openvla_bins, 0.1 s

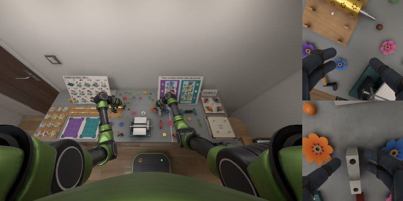R 86 93 1009, 0 54 84, 100 2 -1, 36, tips 0 -27 146, 12 26 147, -12 26 146. L -281 83 903, 0 53 85, 93 -31 20, 52, tips 0 35 145, 12 -34 147, -12 -34 146. Base. Head 0 57. Camera 938, 0 -54 -84

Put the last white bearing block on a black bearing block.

128 128 128 128 128 128 55 128 128 128 128 127 128 128 128 128 128 128 128 128 128 128 104 128 128 128 128 128 128 128 128 128 128 128 128 128 128
